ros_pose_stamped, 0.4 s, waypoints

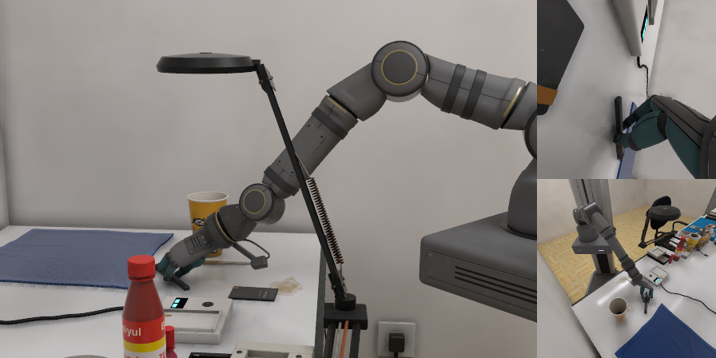R 533 415 761, 71 -5 -70, 8 100 1, 2, tips 12 29 105, 13 50 107, 5 37 62. Camera -458 1012 1179, 75 -62 -21, -64 -77 0
pose: {position: {x: 0.5325, y: 0.4154, z: 0.7609}, orientation: {x: 0.037, y: 0.921, z: -0.012, w: 0.388}}
gripper: {position: 0.0019}
thumb: {thumb_x: 0.0122, thumb_y: 0.0287, thumb_z: 0.1050}
index: {index_x: 0.0129, index_y: 0.0498, index_z: 0.1070}
middle: {middle_x: 0.0051, middle_y: 0.0365, middle_z: 0.0623}

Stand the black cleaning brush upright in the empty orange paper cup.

pose: {position: {x: 0.5326, y: 0.4149, z: 0.7657}, orientation: {x: 0.043, y: 0.927, z: -0.009, w: 0.372}}
gripper: {position: 0.0000}
thumb: {thumb_x: 0.0142, thumb_y: 0.0437, thumb_z: 0.0990}
index: {index_x: 0.0161, index_y: 0.0336, index_z: 0.1000}
middle: {middle_x: 0.0052, middle_y: 0.0367, middle_z: 0.0572}
